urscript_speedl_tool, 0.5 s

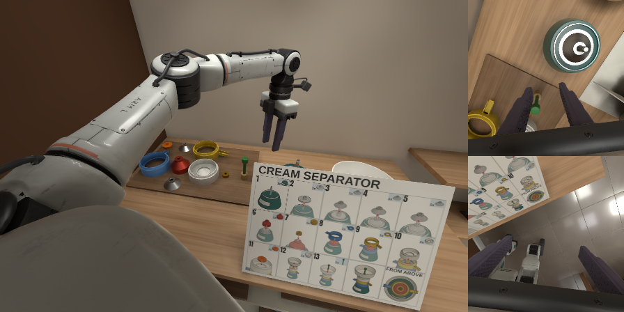R 361 244 22, 0 100 -1, 73 0 -69, 128. L 132 345 520, -3 100 -2, 42 0 -91, 50. Base. Head 43 38. Camera 538, 0 61 79, 100 0 0

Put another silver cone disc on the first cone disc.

speedl(in_tool([0.000, 0.000, 0.000, 0.00, 0.00, 0.00]), a=5) # right
rq_move(0) # right
speedl(in_tool([-0.163, -0.218, 0.062, 0.11, -0.26, 0.93]), a=5) # left
rq_move(155) # left
set_base([0.000, 0.000, 0.000])
set_head([0.00, 0.00])
